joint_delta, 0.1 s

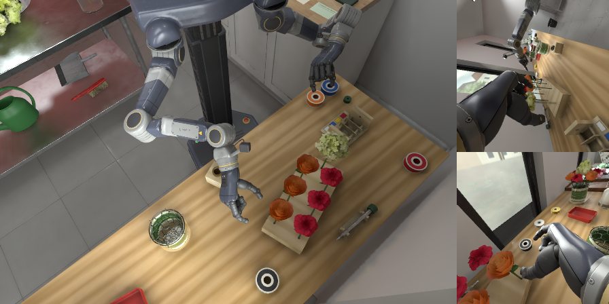R joints 35 82 -73 80 32 -69 116, 717 -190 1077, 62 42 -66, 57 -82 2, 48, tips 15 3 123, 15 88 122, 6 44 75, -10 40 66, -21 39 60. L joints 72 61 -43 114 101 -84 -63, 438 232 1108, 63 -16 -76, -6 97 -25, 48, tips 15 -4 125, 15 -90 126, 6 -44 74, -10 -41 66, -21 -39 60. Torso joints 547. Base. Camera 954 -324 1938, -45 15 -88, 42 90 -6

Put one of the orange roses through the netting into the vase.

R483447461511432513555484t500512485i501488485m500500500r500500500l500500500 L500499500500500500499500t500500500i500500500m500500500l500500500 T501 B500500500
